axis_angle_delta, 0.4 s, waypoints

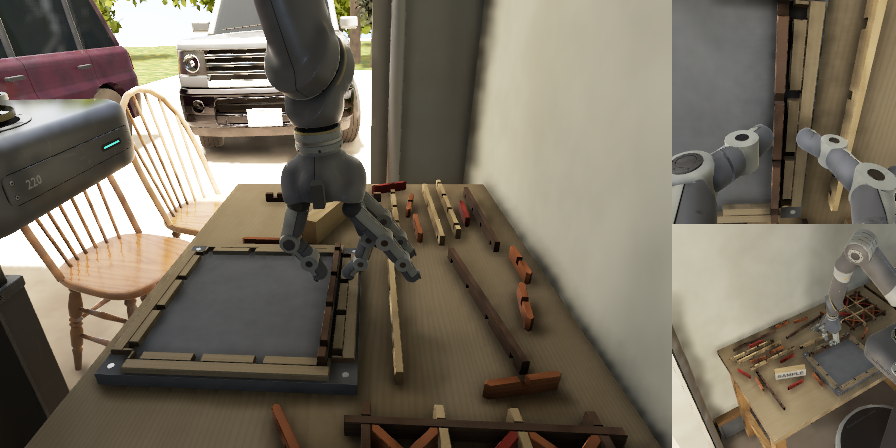R 418 150 74, 7 1 -100, 100 0 7, 21, tips 0 -22 176, 30 111 168, 0 22 179, -30 111 168. Base. Camera 472 -365 396, -8 89 -44, 100 8 -3

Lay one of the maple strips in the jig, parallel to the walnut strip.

position: 3.1 8.9 2.3; rotation: -0.42 -0.91 0.02 1.5; gripper: 1.8; thumb: 0.0 0.0 0.0; index: 0.0 1.4 -1.0; middle: 0.0 -0.2 -0.1; ring: 0.0 1.5 -1.2
